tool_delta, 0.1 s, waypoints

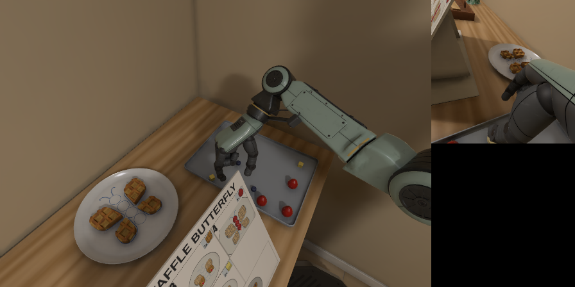R 63 498 340, 7 95 -31, -97 -1 -24, 33, tips 19 20 148, 20 92 150, 8 53 89, -13 48 79. Base. Camera 593, 1 74 67, 100 -2 0

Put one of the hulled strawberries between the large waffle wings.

R510425517495506518501t500500500i500500500m500500500r500500500 B500500500
